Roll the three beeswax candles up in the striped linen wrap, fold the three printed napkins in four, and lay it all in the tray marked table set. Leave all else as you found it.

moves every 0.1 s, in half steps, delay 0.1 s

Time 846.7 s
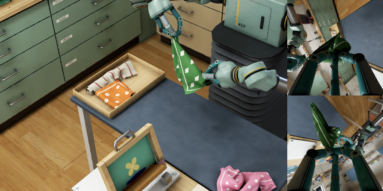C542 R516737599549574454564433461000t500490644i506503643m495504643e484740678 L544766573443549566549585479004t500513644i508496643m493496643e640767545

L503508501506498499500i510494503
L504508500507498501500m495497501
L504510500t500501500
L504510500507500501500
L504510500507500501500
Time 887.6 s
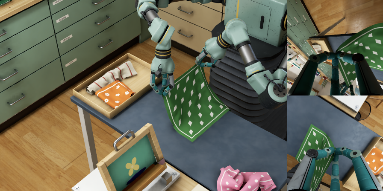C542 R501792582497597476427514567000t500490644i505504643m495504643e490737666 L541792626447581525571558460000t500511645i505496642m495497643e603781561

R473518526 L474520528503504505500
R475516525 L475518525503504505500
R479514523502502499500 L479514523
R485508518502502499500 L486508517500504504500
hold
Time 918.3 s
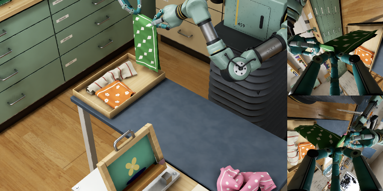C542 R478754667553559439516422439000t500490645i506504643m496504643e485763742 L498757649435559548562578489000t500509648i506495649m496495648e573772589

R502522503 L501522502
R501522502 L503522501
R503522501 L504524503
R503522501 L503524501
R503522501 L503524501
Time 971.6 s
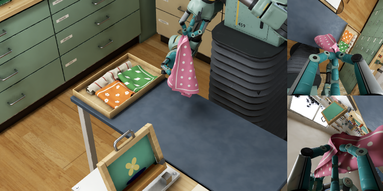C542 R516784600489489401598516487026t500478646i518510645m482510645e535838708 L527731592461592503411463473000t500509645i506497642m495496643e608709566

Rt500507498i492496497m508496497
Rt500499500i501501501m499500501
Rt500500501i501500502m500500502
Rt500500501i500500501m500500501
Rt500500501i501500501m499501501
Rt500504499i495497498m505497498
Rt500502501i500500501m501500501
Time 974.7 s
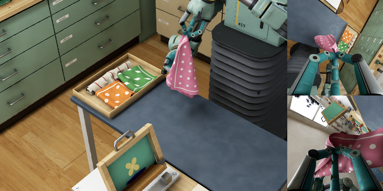C542 R516784600489489401598516487000t500492644i507503643m496502642e535838708 L527731592461592503411463473000t500509645i506497642m495496643e608709566

hold
Rt500512494
hold
Ri485492490
Rt500512493i484492490m512493492
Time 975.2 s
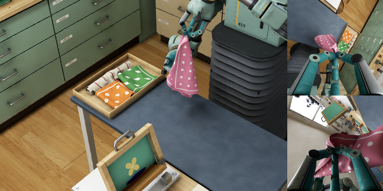C542 R516784600489489401598516487000t500493645i507503644m496502642e535838708 L527731592461592503411463473000t500509645i506497642m495496643e608709566

hold
hold
hold
hold
hold
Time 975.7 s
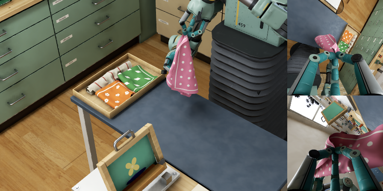C542 R516784600489489401598516487000t500492645i507503644m496502642e535838708 L527731592461592503411463473000t500509645i506497642m495496643e608709566

hold
hold
Rm512493492
hold
Rt500513492
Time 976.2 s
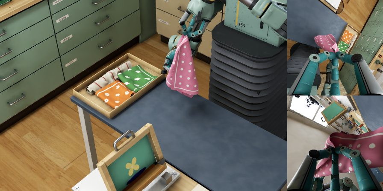C542 R516784600489489401598516487000t500492645i507503644m496502642e535838708 L527731592461592503411463473000t500509645i506497642m495496643e608709566

hold
hold
hold
hold
hold
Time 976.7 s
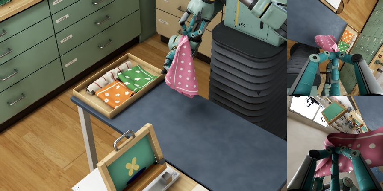C542 R516784600489489401598516487000t500492645i507503644m497502642e535838708 L527731592461592503411463473000t500509645i506497642m495496643e608709566

hold
hold
R503498501
hold
hold
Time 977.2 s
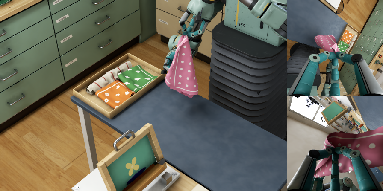C542 R516785600489489401598516487000t500492645i507504645m496502642e535838708 L527731592461592503411463473000t500509645i506497642m495496643e608709566

hold
hold
hold
hold
hold
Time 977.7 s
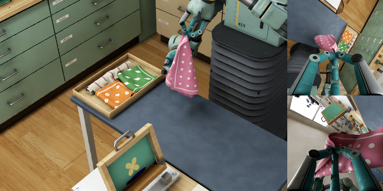C542 R516785600489489401598516487000t500492645i507504645m496502642e535838709 L527731592461592503411463473000t500509645i506497642m495496643e608709566

hold
hold
hold
hold
Ri484491489
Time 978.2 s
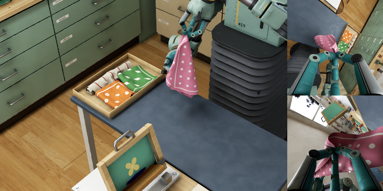C542 R516785600489489401598516487000t500492645i507503645m496502642e535838709 L527731592461592503411463473000t500509645i506497642m495496643e608709566

hold
hold
hold
hold
hold
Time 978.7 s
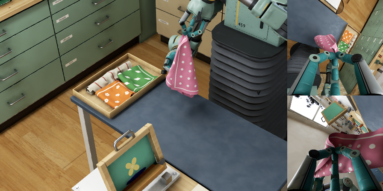C542 R516785600489489401598516487000t500492645i507503645m496502642e535838709 L527731592461592503411463473000t500509645i506497642m495496643e608709566

hold
hold
hold
hold
hold
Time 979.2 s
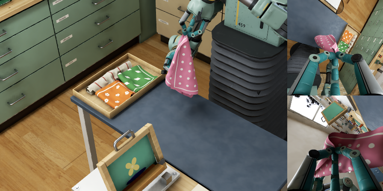C542 R516785600489489401598516487000t500492645i507503645m496502642e535838709 L527731592461592503411463473000t500509645i506497642m495496643e608709566

hold
hold
hold
hold
hold
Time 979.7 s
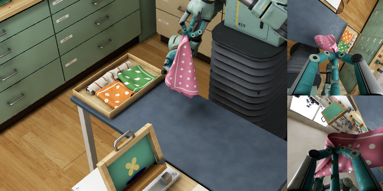C542 R516785600489489401598516487000t500492645i507503645m496502642e535838709 L527731592461592503411463473000t500509645i506497642m495496643e608709566

hold
hold
hold
hold
hold
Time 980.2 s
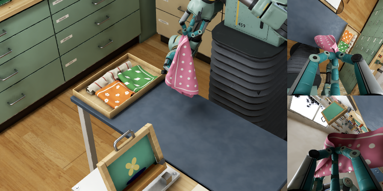C542 R516785600489489401598516487000t500492645i507503645m496502642e535838709 L527731592461592503411463473000t500509645i506497642m495496643e608709566

hold
hold
hold
hold
hold
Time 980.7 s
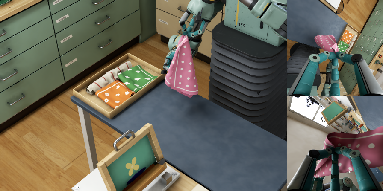C542 R516785600489489401598516487000t500492645i507503645m497502642e535838709 L527731592461592503411463473000t500509645i506497642m495496643e608709566

hold
hold
hold
hold
hold
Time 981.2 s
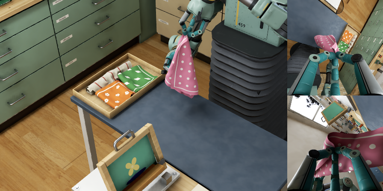C542 R516785600489489401598516487000t500492645i507503645m496502642e535838709 L527731592461592503411463473000t500509645i506497642m495496643e608709566

hold
hold
hold
hold
Rt500513493
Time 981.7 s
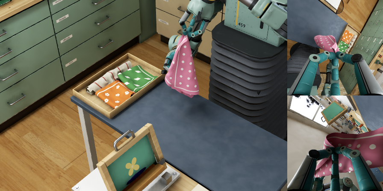C542 R516785600489489401598516487000t500492645i507503645m497502642e535838709 L527731592461592503411463473000t500509645i506497642m495496643e608709566

hold
Ri483491488
hold
Rm513493491
Rt500514492
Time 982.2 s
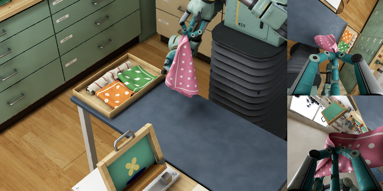C542 R516785600489489401598516487000t500492645i507503645m496502642e535838709 L527731592461592503411463473000t500509645i506497642m495496643e608709566

hold
hold
Ri483490488
hold
hold
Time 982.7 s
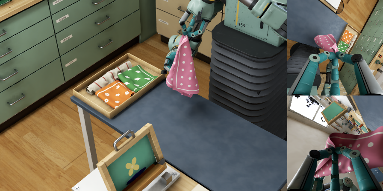C542 R516785600489489401598516487000t500492646i507503645m496502642e535838709 L527731592461592503411463473000t500509645i506497642m495496643e608709566

hold
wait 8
R503498501497502499500t500510494i486492491m510495494
R503498501496502500500t500499498i498499497m498501500e524510489
R503498498494504501500t500486501i511507501m486509504e535514485
R503498498492504502500t500483501i515509502m482511504
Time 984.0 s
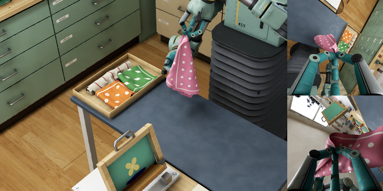C542 R516785600488488401598516487000t500492645i507503645m496502642e537839708 L527731592461592503411463473000t500509645i506497642m495496643e608709566

R503498498491504500500t500485502i515509503m483510504
R503500498491504500500t500493500i508505501m491505501
R503500498491504500500e531510490
R503498498491504500500
R503498498491504500500e538510486
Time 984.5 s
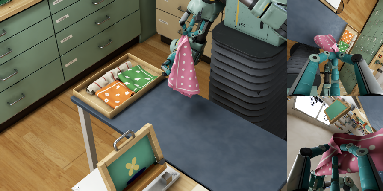C542 R516785599486482403597516483035t500475646i521512646m478513646e543841707 L527731592461592503411463473000t500509645i506497642m495496643e608709566

R504498500492504502500
R506498499492504502500
R503498498492504502500
R503500498491504500500
R503500498491504500500
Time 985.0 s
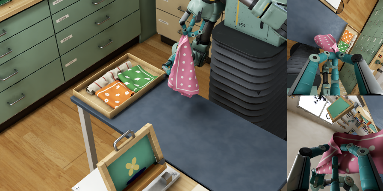C542 R517785599483477404597515480035t500474646i522513646m478513646e549842705 L527731592461592503411463473000t500509645i506497642m495496643e608709566

hold
hold
R503496501498500501500
hold
hold
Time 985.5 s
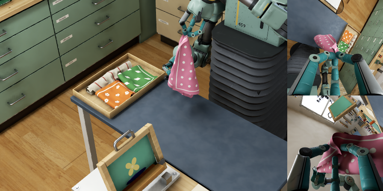C542 R517785599482473405596515477035t500474646i522513646m478513646e552843705 L527731592461592503411463473000t500509645i506497642m495496643e608709566

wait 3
Ri499499500m501500500
Rt500504499i494497498m506497498
Rt500508497i489494496m510494496
Rt500499501i501500501m499500501
Rt500501500i499499500m501499500
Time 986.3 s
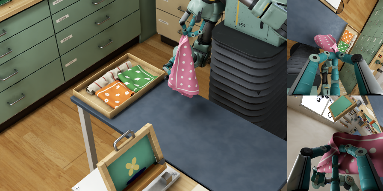C542 R517785599482473405596515477022t500480644i515509644m484509644e551843705 L527731592461592503411463473000t500509645i506497642m495496643e608709566

Rt500502500i497498500m503498500
Rt500498501i504503501m496502501
hold
hold
hold
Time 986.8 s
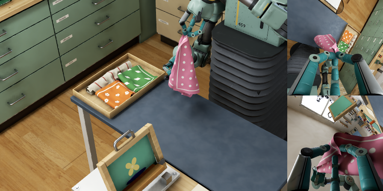C542 R517785599482473405596515477031t500476646i519512646m480511646e551843705 L527731592461592503411463473000t500509645i506497642m495496643e608709566

hold
hold
hold
hold
hold
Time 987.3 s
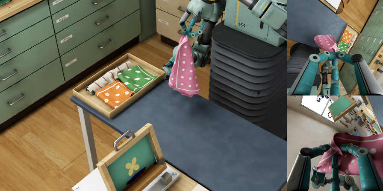C542 R517785599482473405596515477034t500475647i521513646m478512646e551843705 L527731592461592503411463473000t500509645i506497642m495496643e608709566

hold
hold
hold
hold
hold
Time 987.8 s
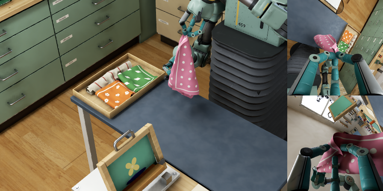C542 R517785599482473405596515477034t500475647i521513646m478512646e551843705 L527731592461592503411463473000t500509645i506497642m495496643e608709566

hold
R502496503t500503499i498498499m503499499
R501494506t500508497i491494496m509495496
Rt500513495i485491493m515491493
R501492506498500501500t500513494i483490492m516491492
R500492504t500511495i487493493m513493493
R500492504t500507497i491495496m509495496
